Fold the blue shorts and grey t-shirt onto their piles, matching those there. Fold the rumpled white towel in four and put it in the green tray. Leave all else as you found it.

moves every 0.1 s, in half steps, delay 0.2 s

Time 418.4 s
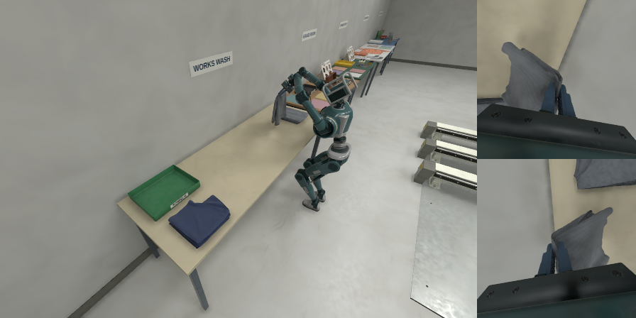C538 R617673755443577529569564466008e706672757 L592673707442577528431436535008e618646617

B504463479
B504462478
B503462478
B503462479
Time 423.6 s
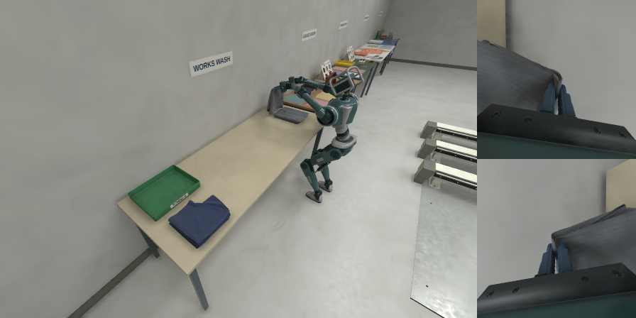C538 R632694847427535558528594479008e740693796 L599694805427535558472406522008e642668700

R557534455492500489500 L556532456492500489500
R551538461491500491500 L551538461492500489500
R549542462491500491500 L550542463491500491500e501484485
R548546464492500489500 L548544464493498492500
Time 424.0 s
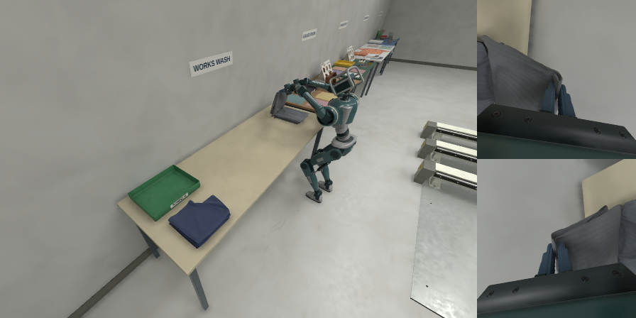C538 R644701837430544556535590473008e755694801 L611701795430544556465410527008e640662692

R548550464492500489500 L546548463493498492500
R547552465492500489500 L546550463494500490500
R545552464493500492500 L546552463492500489500
R545552464493500492500 L547552465491500491500
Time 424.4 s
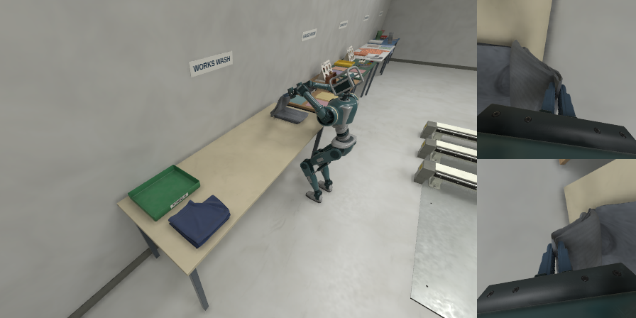C538 R655710829433552553541586468008e764697803 L621710787433551553460414532008e640660690

R546552463493500492500 L545554464493500492500
R547550465492500489500 L545552464493500492500
R545550464492500489500e536504500 L545550464493500492500
R545550464493500492500 L547550465493500492500
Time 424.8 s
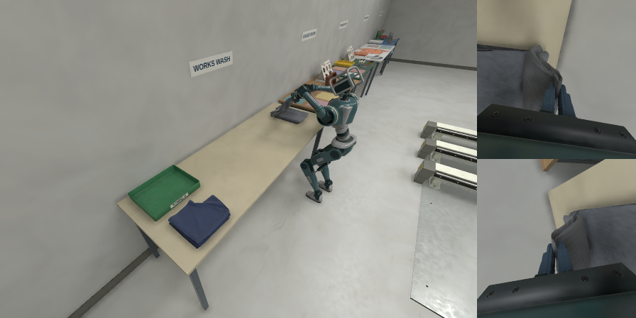C538 R664721822436558551546582464008e772701804 L631722780436558551455418536008e638660689

R546550463495500493500 L545550464493500492500e504502509
R548550464493500492500 L546550463494500490500
R547548465493500492500 L547548465493500492500
R545550464493500492500 L547550465493500492500
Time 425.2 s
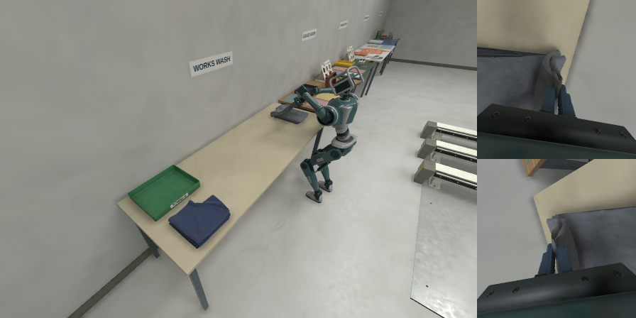C538 R675733813440565547551576460008e781703803 L642733771440565548449424540008e639661691

R545550464493500492500 L547550465493500492500
R545550464493500492500 L545550464495500493500
R542546465496500491500 L541546467495500493500
R527530478496500494500 L527530478
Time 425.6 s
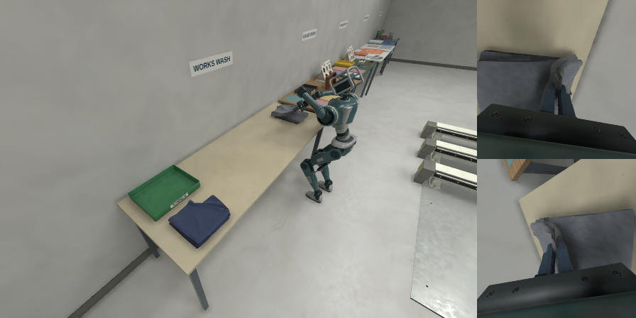C538 R684742807443569545554572457008e786706803 L650743765444569545446428543008e639664693

hold
hold
L500500500498500499500
L500500500
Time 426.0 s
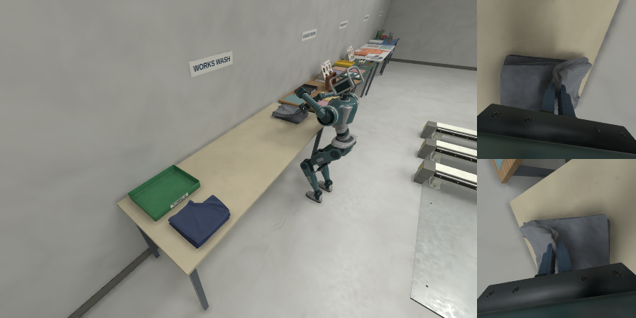C538 R688748803446572543557569456008e790707802 L655748761445571544444430544008e639666696

hold
hold
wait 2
R514516494 L513516493499500497500
R528532485498500499500 L527532487e512510520
